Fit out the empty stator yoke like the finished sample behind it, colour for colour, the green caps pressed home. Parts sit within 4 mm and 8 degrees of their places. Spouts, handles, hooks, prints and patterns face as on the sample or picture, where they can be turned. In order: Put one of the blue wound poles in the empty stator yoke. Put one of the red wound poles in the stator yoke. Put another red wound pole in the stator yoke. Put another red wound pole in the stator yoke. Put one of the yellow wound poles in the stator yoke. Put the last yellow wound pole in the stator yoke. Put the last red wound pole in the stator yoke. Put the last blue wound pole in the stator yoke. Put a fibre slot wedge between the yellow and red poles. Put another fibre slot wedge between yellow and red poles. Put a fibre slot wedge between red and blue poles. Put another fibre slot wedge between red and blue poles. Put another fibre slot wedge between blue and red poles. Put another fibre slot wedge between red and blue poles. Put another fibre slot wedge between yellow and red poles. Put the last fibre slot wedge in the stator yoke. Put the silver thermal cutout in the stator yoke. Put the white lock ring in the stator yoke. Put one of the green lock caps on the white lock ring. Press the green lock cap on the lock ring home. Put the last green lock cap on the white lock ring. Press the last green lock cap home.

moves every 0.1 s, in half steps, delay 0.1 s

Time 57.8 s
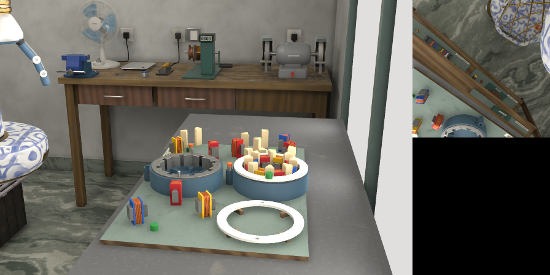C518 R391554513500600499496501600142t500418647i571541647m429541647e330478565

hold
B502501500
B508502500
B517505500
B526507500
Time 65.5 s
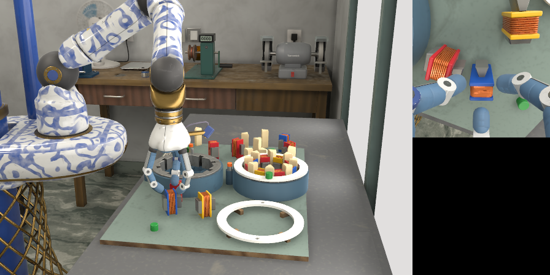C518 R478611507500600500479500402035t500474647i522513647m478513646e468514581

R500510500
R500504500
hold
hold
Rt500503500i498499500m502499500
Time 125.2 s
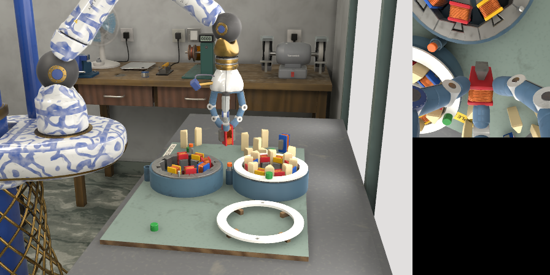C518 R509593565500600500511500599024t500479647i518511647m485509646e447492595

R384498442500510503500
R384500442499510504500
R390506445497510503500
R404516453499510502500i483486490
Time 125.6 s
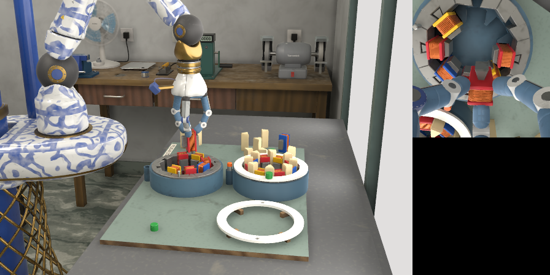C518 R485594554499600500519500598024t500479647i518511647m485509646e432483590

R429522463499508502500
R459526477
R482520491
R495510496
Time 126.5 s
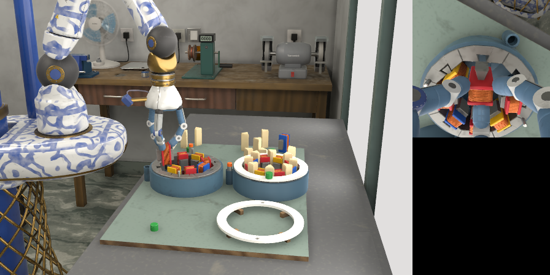C518 R472600548499600499523501597024t500479647i518511647m485509646e427481586

R502508501499506504500
R502510501
R500510500
R499510502
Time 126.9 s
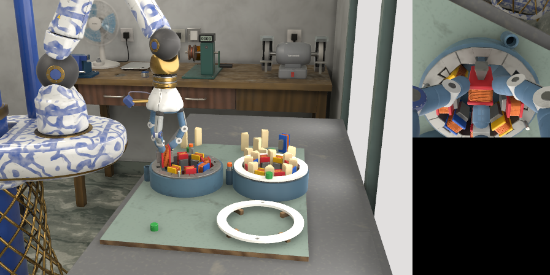C518 R472601548496600499526502597024t500479647i518510647m485509646e430482587

R500510500
R500510500
R498510499
R498510499
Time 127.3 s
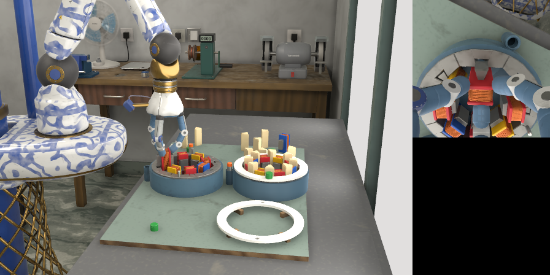C518 R472604548496600499526502597024t500479647i518510647m485509646e432483587

R500510500t501515493m512493494
R500510500
R500508500
R500508500
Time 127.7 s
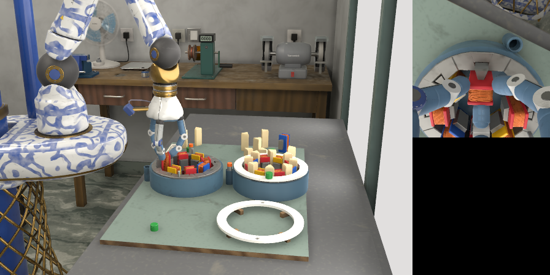C518 R472606548496600499526502597024t500479647i518510647m485509646e434484586

R500510500
R500510500
R500510500
R500510500
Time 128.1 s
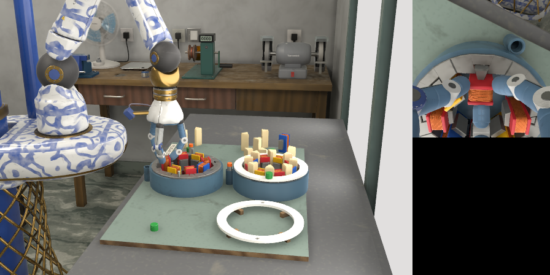C518 R472609548496600499526502597024t500479647i518510647m485509646e436485586

R500510500
R500510500
R498510499
R498506499
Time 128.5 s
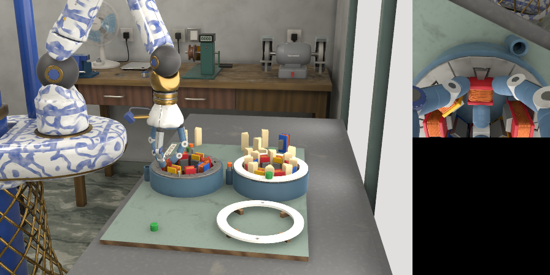C518 R472611548496600499526502597024t500479647i518510647m485509646e438486585

Rt501515493m511493494
hold
hold
Rt501509496i490491495m506495497
Rt500502499i498498499m501499499
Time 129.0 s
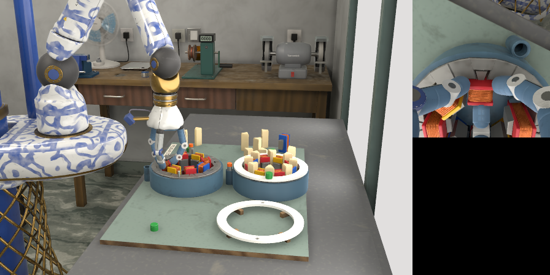C518 R472612548496600499526502597024t500479647i518510647m485509646e438486585

Rt500499500i501500500m500501500
R500498500t500499500i501501500m499501500
R502486501t500499500i502501500m499501500e494498511
R506472505500504500500t500498500i502501500m498501500
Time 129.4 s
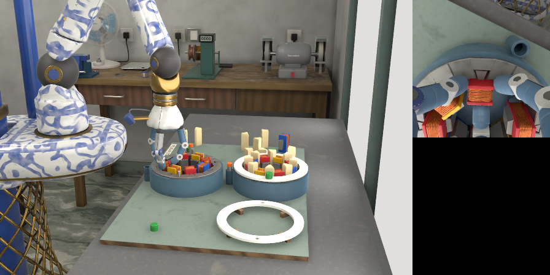C518 R472612548496600499526502597029t500476647i520512648m483510646e438486585

R523456519500512500500t500497500i504502500m495503500
R544450531500520500500i502501499
R569460548498532499500t500499499
R587476560498542499500
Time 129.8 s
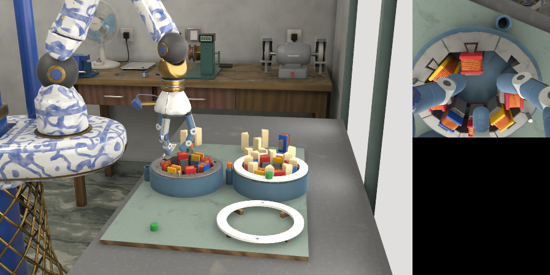C518 R478603552496600499536502593036t500473647i523513647m479512646e434485589

R595490570500546500500
R599496572501548498500
R600500571500548497500e551540552
R598502569500548497500e552546553
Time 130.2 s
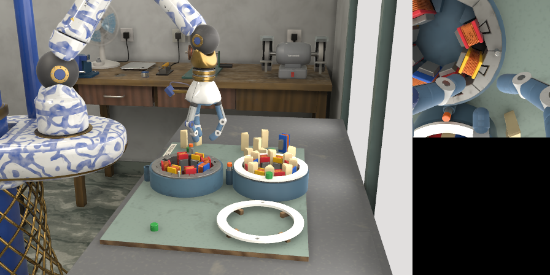C518 R499600567497600499565503576036t500474646i523513646m478513646e442489598

R600502571500548497500
R598500569501550496500
R598502569501550496500
R598502569500548497500
